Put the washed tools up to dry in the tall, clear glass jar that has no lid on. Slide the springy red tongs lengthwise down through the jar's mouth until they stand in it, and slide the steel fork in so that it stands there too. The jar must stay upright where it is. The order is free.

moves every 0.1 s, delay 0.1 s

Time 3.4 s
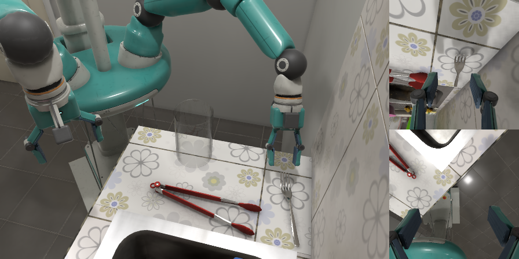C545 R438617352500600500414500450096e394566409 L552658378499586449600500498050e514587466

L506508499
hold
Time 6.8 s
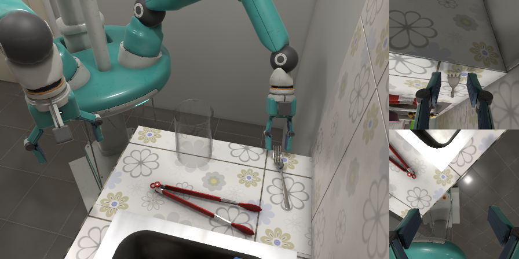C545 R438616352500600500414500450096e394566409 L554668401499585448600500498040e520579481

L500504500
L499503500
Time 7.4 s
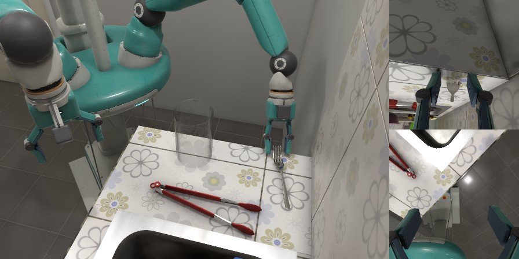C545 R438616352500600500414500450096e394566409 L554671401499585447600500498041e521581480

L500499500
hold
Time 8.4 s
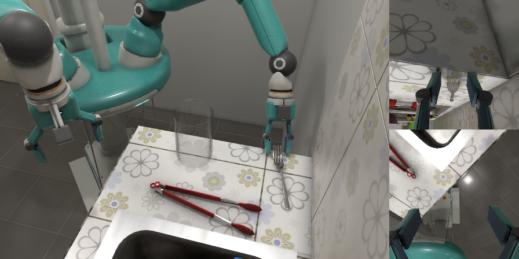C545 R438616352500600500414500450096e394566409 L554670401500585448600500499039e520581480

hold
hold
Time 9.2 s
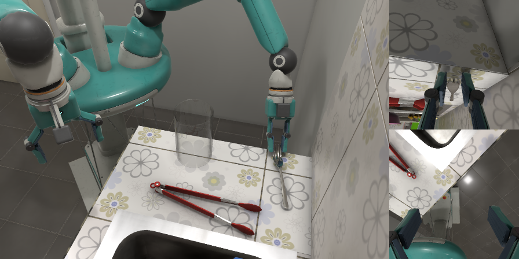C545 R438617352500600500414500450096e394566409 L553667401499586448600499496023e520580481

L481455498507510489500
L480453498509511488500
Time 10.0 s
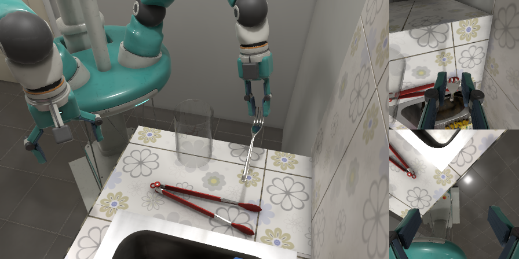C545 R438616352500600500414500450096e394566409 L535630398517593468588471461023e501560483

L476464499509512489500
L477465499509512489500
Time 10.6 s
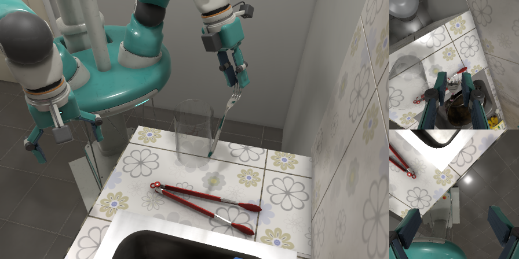C545 R438616352500600500414500450096e394566409 L519608397534592481565462434023e488554480

L479471500509512490500
L479473500509512489500
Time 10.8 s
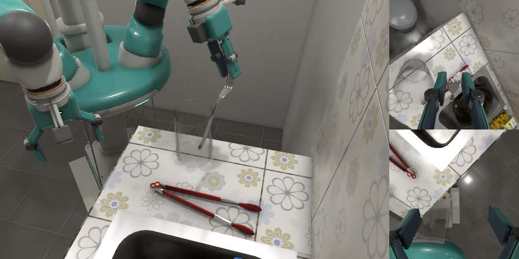C545 R438616352500600500414500450096e394566409 L514601397540590484555463425023e485553478

L480474500509512489500
L481475500509512490500
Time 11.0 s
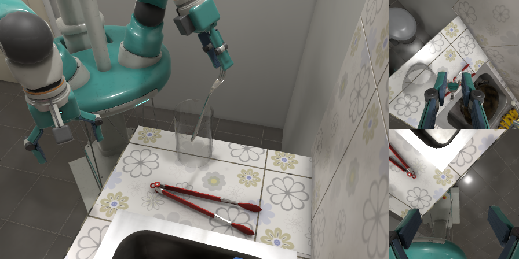C545 R438616352500600500414500450096e394566409 L510596397546588486544464418023e481553477

L482477500509512490500
L483479500508512489500
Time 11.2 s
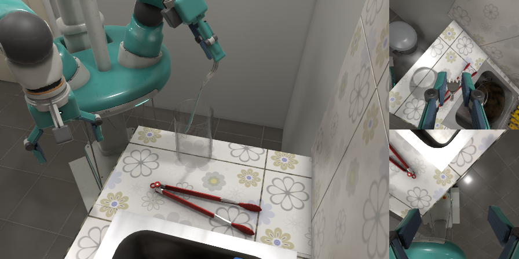C545 R438616352500600500414500450096e394566409 L506590397551585488534467412023e477552476

L484480500508512489500
L486482501509512490500
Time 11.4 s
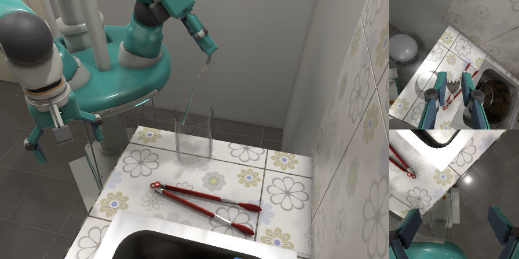C545 R438616352500600500414500450096e394566409 L502586397557581488522470407023e474552475

L488485501509513490500
L489488501509513490500
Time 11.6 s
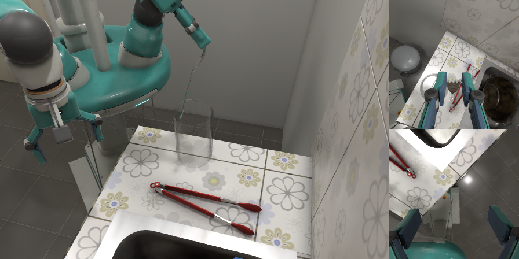C545 R438616352500600500414500450096e394566409 L499582397562577488511476404023e471552474

L491490502509512490500
L493494503508512490500
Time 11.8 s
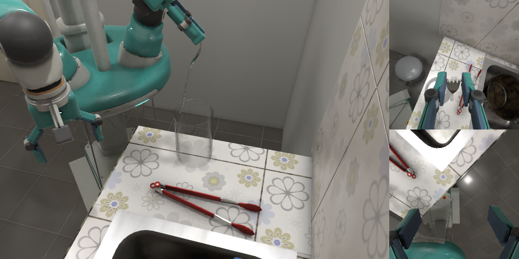C545 R438616352500600500414500450096e394566409 L497580397567573487500482402023e469551475

L496497503508513490500
L500500503507511491500
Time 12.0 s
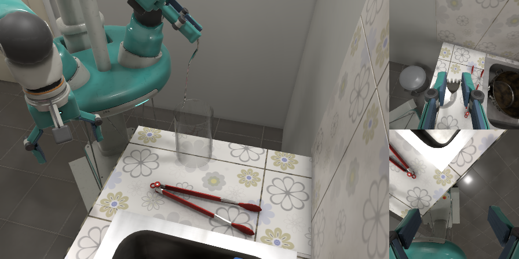C545 R438616352500600500414500450096e394566409 L496579398571568484489489401023e468550476

L502503503506509493500
L502504502505507495500
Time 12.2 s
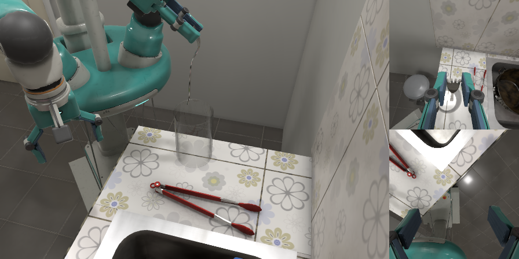C545 R438616352500600500414500450096e394566409 L496580398574564482481495402023e468549478

L502503502503505497500
hold
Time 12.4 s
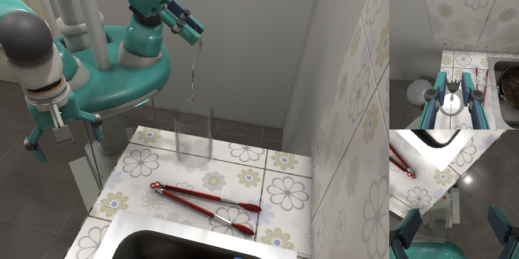C545 R438616352500600500414500450096e394566409 L496581398576563481475500403023e468548479

hold
L500499501
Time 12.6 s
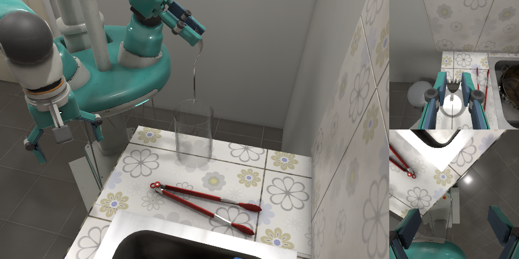C545 R438616352500600500414500450096e394566409 L497581399576562480474500403023e469548480

hold
L500500501
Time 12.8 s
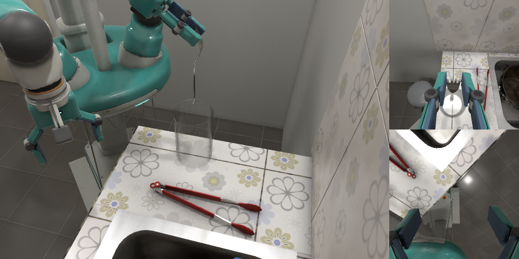C545 R438616352500600500414500450096e394566409 L497582399576562480474500403023e469548480

L501508500
L502518500
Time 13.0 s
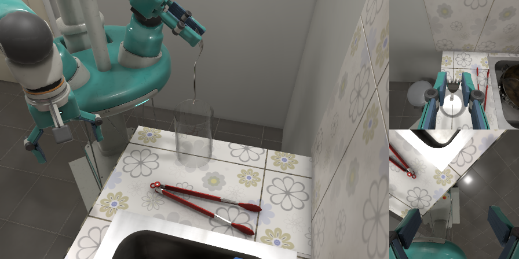C545 R438616352500600500414500450096e394566409 L497582399576562480475500403023e469548480

L503528500
L503535500
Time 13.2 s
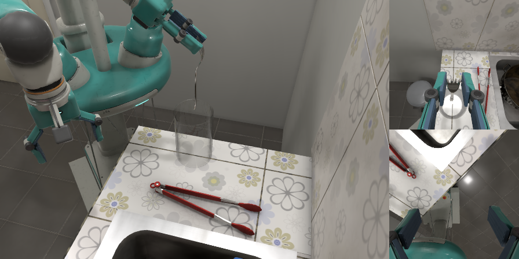C545 R438616352500600500414500450096e394566409 L498588398576562480475500403023e469548480

L503539500500500501500
L504542500
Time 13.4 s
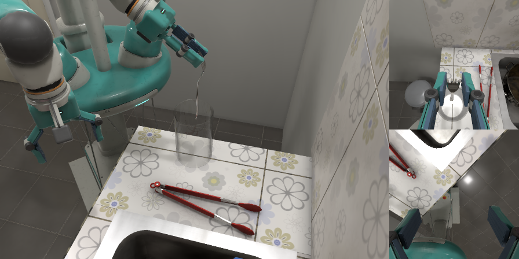C545 R438616352500600500414500450096e394566409 L498596398576562480475500403023e470549479

L504544499501500502500
L503543499
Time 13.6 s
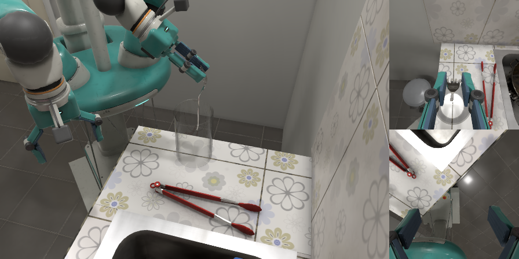C545 R438616352500600500414500450096e394566409 L499606398575563480475500403023e472550478

L502537500500500501500
L503529500
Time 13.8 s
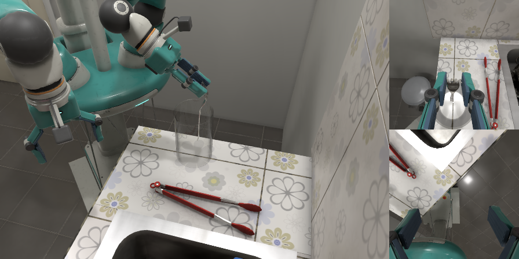C545 R438616352500600500414500450096e394566409 L500616398574564481475500403023e472552475

L502520500500500501500
L501513501
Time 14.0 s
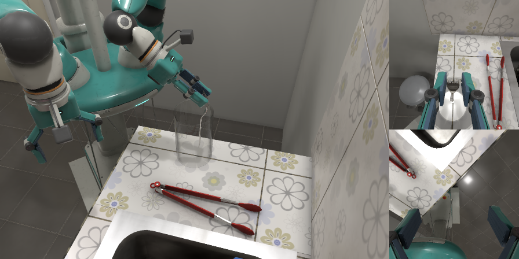C545 R438616352500600500414500450096e394566409 L501622398574564481475500403023e473553472

L500506501
L499501501
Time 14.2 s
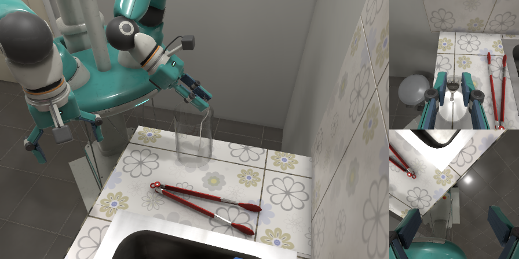C545 R438616352500600500414500450096e394566409 L501625398574565481475500403023e474554471

hold
hold
hold
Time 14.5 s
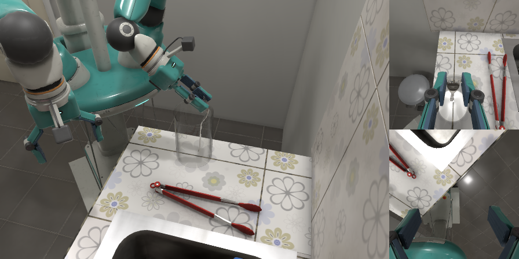C545 R438616352500600500414500450096e394566409 L501625398574565481475500403023e474554471

L499500500
L499502500
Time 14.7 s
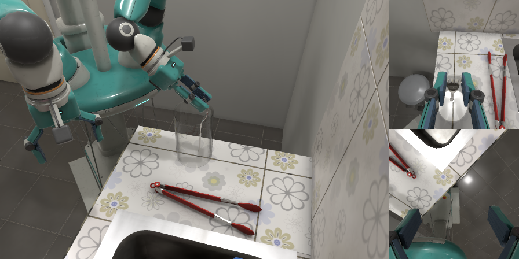C545 R438616352500600500414500450096e394566409 L501625398574565481475500403023e474554471

L499503500500501500500
L500503501
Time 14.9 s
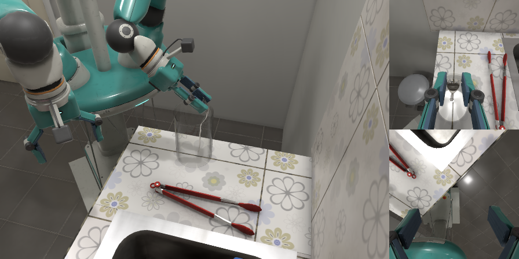C545 R438616352500600500414500450096e394566409 L501626397574565481475500403023e473555470

L500503501
L499503501
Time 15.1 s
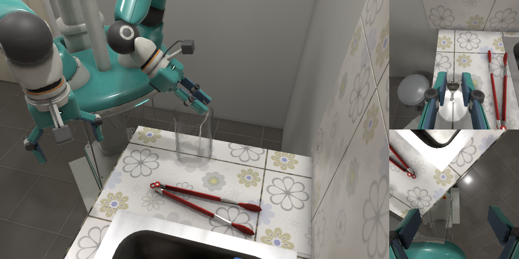C545 R438616352500600500414500450096e394566409 L501627398574565480474500403023e474555470

L500499500
L500499500
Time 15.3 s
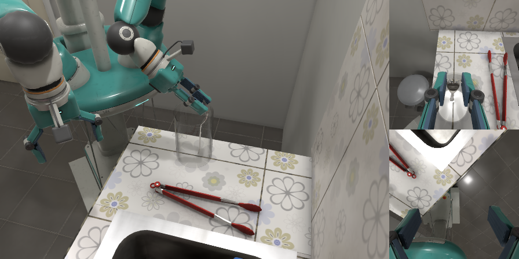C545 R438616352500600500414500450096e394566409 L501627398574564480474500403023e474555470

hold
hold
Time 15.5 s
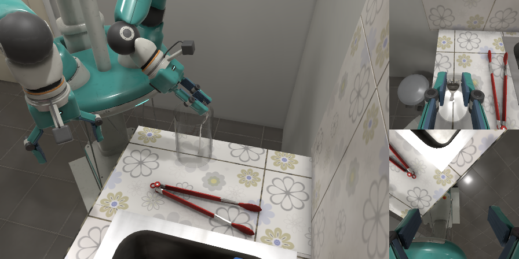C545 R438617352500600500414500450096e394566409 L501627397574565481474500403023e474555470

hold
hold
L499499501500500500511
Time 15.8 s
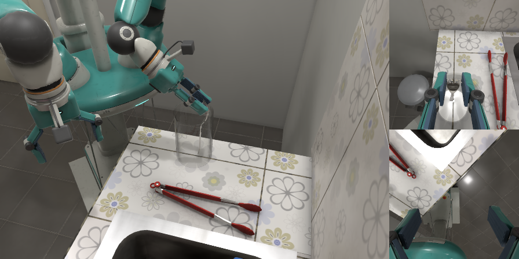C545 R438616352500600500414500450096e394566409 L501627398574565480474500403023e474555470

hold
hold
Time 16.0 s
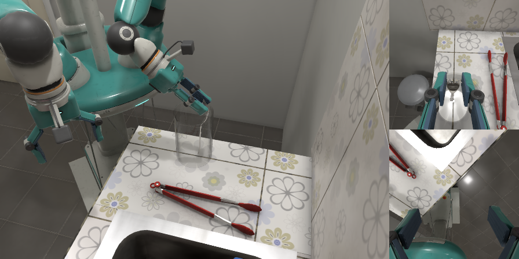C545 R438616352500600500414500450096e394566409 L501627398574564480474500403023e474555470

hold
L500498500
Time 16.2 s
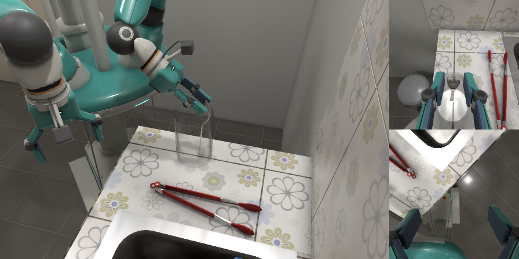C545 R438616352500600500414500450096e394566409 L501627398574564480474500403034e473555470

hold
hold
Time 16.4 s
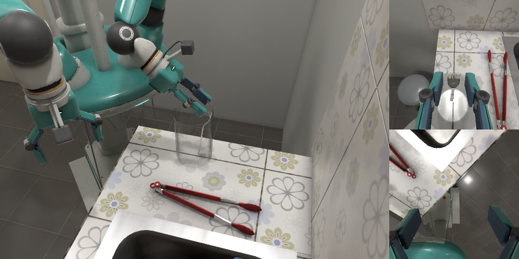C545 R438616352500600500414500450096e394566409 L501627398574565480474500403034e474555470

R505502500499498498500 L496494502
R515507499497496496500 L489486504
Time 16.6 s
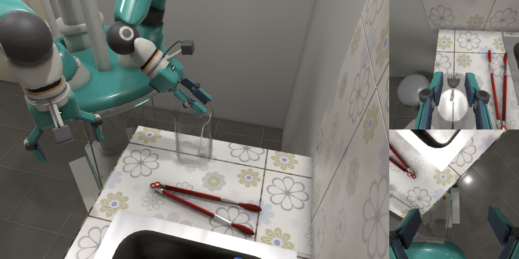C545 R438617352500600500414500449096e394566409 L501627398574565481474500403034e474555470

R523513499495493494500 L481476506
R529519500494490492493 L475469507500499501519
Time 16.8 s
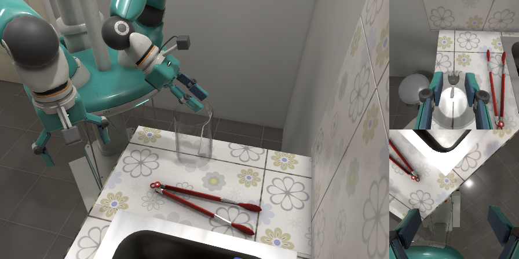C545 R442619352504600497416502446096e395566409 L498623399574565480474500403034e472554471

R531524502493488491500 L476466514
R531526503492488491479 L482467523500500500540
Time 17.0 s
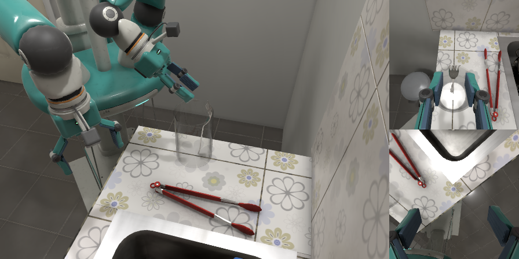C545 R449624352511599493421504439093e395566410 L492616400573565481475500403034e470552474

R531527506492487491500 L489470531500500500540
R530528508493486492479 L494473536500500500540
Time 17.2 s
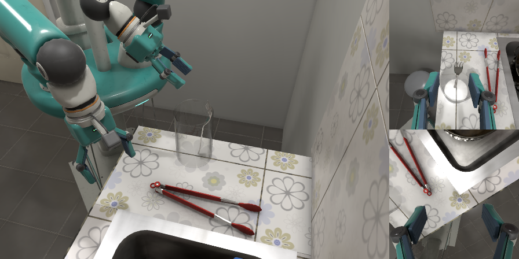C545 R456631352518598489428505431076e396566410 L488609406573565480474500403052e468548480

R528529508493486493500 L498475538500500500538
R527530509493486494487 L500476539
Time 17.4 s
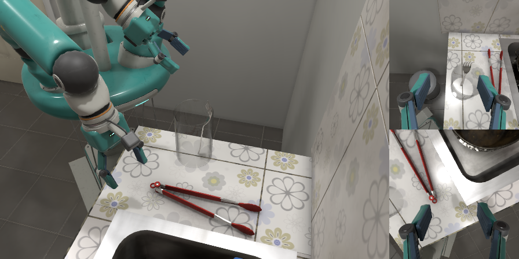C545 R462637354524596486436505423064e397566410 L487604414573565480474500403079e469545488

R527531512494485495500 L500478536
R527531515494485495500 L499481531
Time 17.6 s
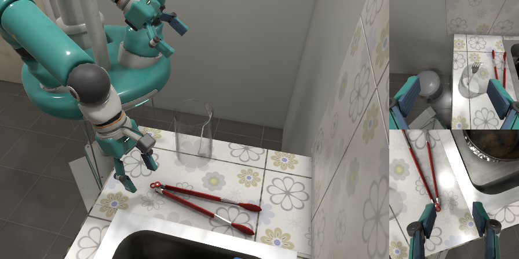C545 R469644356530594485445504417056e398567410 L487599423573565480474499404096e471542497

R525528516495487496500 L499485524
R521524516496489497500 L499489516
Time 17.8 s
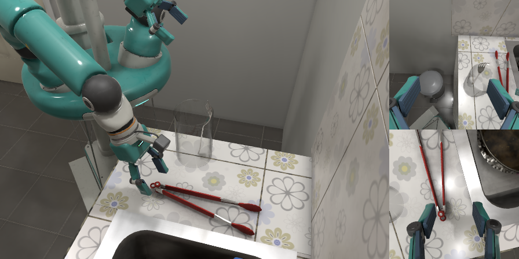C545 R475651359535592484455502411056e401569409 L487595429573565480474499404096e473541504

R516518513498492498500 L500493509
R511512510
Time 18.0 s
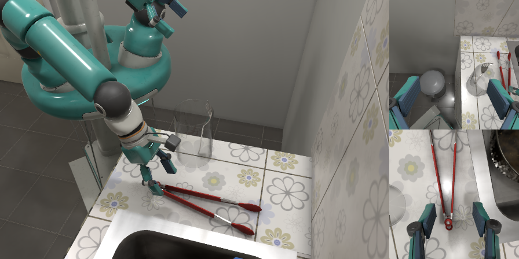C545 R479657363537591485462500408056e404571409 L487593432573565480474499403096e473541507

R506506506
R502501503500500500500
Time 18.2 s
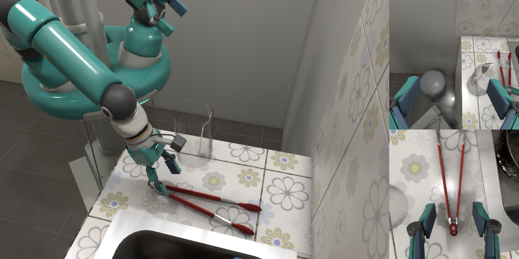C545 R481659365538591485463500407056e406572409 L487593432573565480474500403096e474541508

hold
L499499501
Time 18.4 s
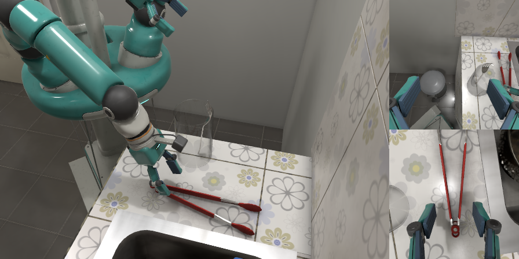C545 R481659365538591485463500407056e406572409 L487593432573565480474500403096e474541508

hold
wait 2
R499497501
